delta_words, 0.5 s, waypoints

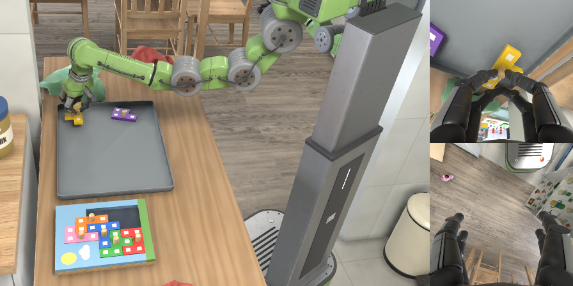R 388 934 1883, 0 100 0, -75 0 -66, 126, tips 18 -74 147, 18 74 147, -18 74 147, -18 -74 147. L -346 993 1341, -21 95 23, -73 0 -68, 8, tips 18 11 146, 18 -12 146, -18 -4 146, -18 6 146. Base. Camera 1051, 7 63 77, 99 -12 0

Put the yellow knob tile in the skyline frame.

R right 0 L left 1 up 11 tipaway 0 close 8t500483492i500524487m500525485r500476486 B500500500
